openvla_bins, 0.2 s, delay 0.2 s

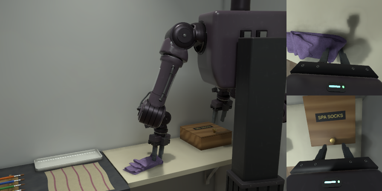R 412 135 1555, -9 91 41, 91 -10 41, 50. L 69 310 1408, -12 98 14, 72 -1 69, 33. Base. Camera 601, -1 -98 -20

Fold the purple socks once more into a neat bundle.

128 128 128 128 128 128 116 124 129 125 128 128 128 31 128 128 128
